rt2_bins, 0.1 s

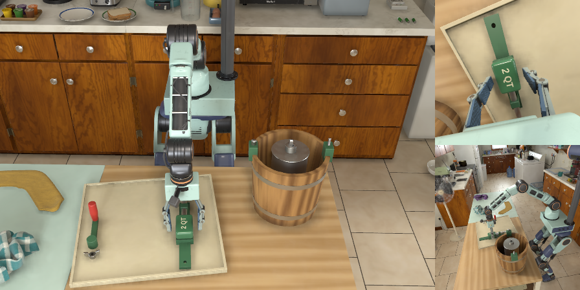R 635 11 51, 1 0 -100, 8 -100 0, 80. Base. Camera 1650 133 1117, -80 -2 -60, -2 100 0

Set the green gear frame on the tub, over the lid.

0 128 128 128 128 128 128 181 128 128 128
